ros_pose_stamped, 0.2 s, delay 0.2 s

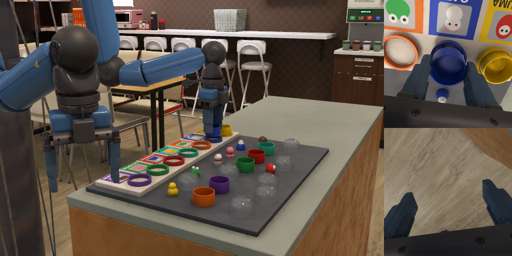R 515 -251 940, 0 0 -100, 56 83 0, 94. L 399 373 870, 0 0 -100, -1 100 0, 47. Base. Camera 1062 -729 1226, -54 80 -27, 83 56 -1
right_pose: {position: {x: 0.5152, y: -0.2511, z: 0.9396}, orientation: {x: -0.292, y: -0.956, z: 0.000, w: 0.002}}
right_gripper: {position: 0.0940}
left_pose: {position: {x: 0.3989, y: 0.3732, z: 0.8700}, orientation: {x: -0.005, y: 1.000, z: 0.000, w: 0.000}}
left_gripper: {position: 0.0471}
base: {forward: 0.0000, left: 0.0000, turn_left: 0.000}

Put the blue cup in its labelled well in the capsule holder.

right_pose: {position: {x: 0.5153, y: -0.2508, z: 0.9399}, orientation: {x: -0.292, y: -0.956, z: 0.000, w: 0.002}}
left_pose: {position: {x: 0.3990, y: 0.3733, z: 0.8601}, orientation: {x: -0.005, y: 1.000, z: -0.001, w: 0.000}}
left_gripper: {position: 0.0445}
